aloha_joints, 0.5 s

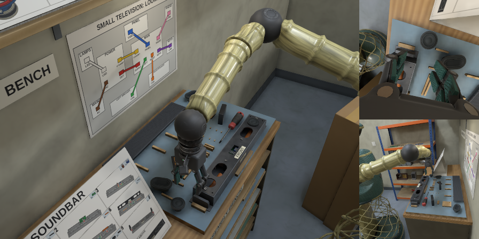R joints 109 21 69 97 107 75 3, 729 49 101, -1 -1 -100, 92 -38 -1, 67. Torso joints 569. Base. Camera 631 727 897, 15 -77 -62, -98 -18 -1
[1.911, 0.367, 1.200, 1.698, 1.874, 1.309, 0.053, 0.60, 0.569, 0.000, 0.000, 0.000]

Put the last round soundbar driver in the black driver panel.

[1.872, 0.264, 1.212, 1.566, 1.881, 1.305, 0.006, 0.62, 0.569, 0.000, 0.000, 0.000]
